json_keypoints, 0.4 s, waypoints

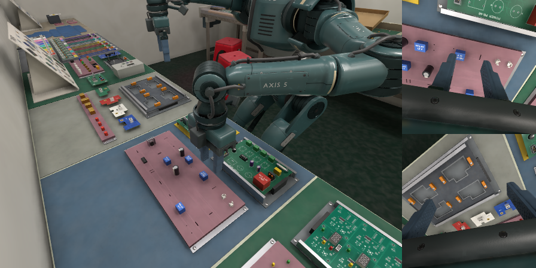R 485 -22 205, 0 0 -100, 0 100 0, 110. L 461 431 77, 0 0 -100, -34 94 0, 39. Base. Camera 572 768 454, -20 -75 -63, -96 29 -4
{"right": {"points": [484.6, -21.6, 324.9, 484.8, -86.6, 204.9, 484.8, 43.4, 204.9]}, "left": {"points": [460.2, 431.2, 197.0, 450.5, 458.8, 76.9, 470.5, 403.2, 77.1]}, "base": [0.0, 0.0, 0.000]}

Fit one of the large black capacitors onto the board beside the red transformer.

{"right": {"points": [484.6, -21.9, 325.0, 484.6, -86.9, 204.9, 484.6, 43.1, 205.0]}, "left": {"points": [532.5, 388.2, 183.6, 523.5, 416.4, 63.6, 543.5, 360.8, 63.6]}}
